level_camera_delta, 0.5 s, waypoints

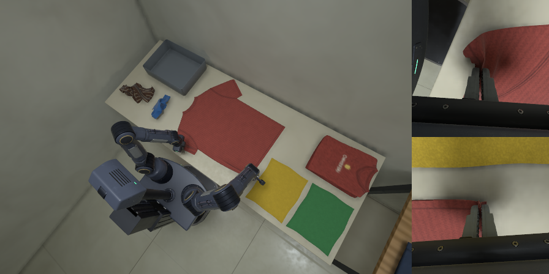R 112 1312 146, 0 100 0, -58 0 -81, 4. L -336 1287 351, 0 100 0, 21 0 98, 3. Base. Camera 1341, -12 94 31, 99 13 0

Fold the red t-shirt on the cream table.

R512479515500501500501 L533442543499519500497
